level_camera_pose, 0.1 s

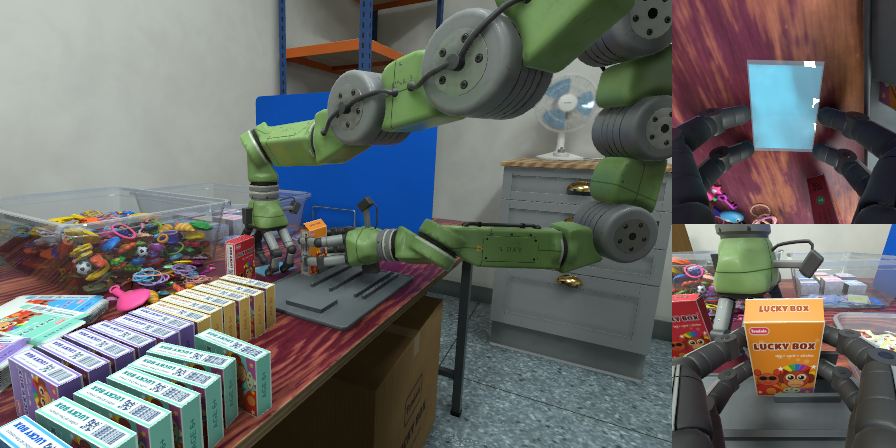R -38 209 801, -84 15 52, 52 -1 85, 59, tips 18 -37 146, 18 38 146, -18 37 146, -18 -37 146. L -143 265 817, 0 100 1, 69 1 -73, 56, tips 18 35 136, 18 -36 136, -18 -36 136, -18 35 135. Base. Camera 269, 0 20 98, 100 -1 0
R491552450416515552552499585059t500500500i500500500m500500500r500500500 L464566454500600501569501427056t500500500i500500500m500500500r500500500 B500500500

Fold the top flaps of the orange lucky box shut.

R491552450416515552552499585044t500504499i500496500m500496500r500504500 L464567454500600502569501427056t500501501r500501500
